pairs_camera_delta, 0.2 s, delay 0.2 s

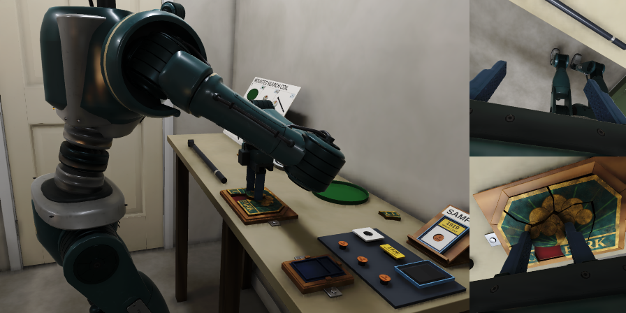R 51 91 949, -5 96 29, 31 29 -91, 47. L -202 -250 1192, -4 95 30, 57 27 -78, 110. Base. Camera 392, 5 -96 -29

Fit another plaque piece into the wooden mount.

R: position x=-1 y=+1 z=+0 grip=+15 | L: position x=+0 y=+0 z=+0 | base forward=+0 left=+0 turn_left=+0.0
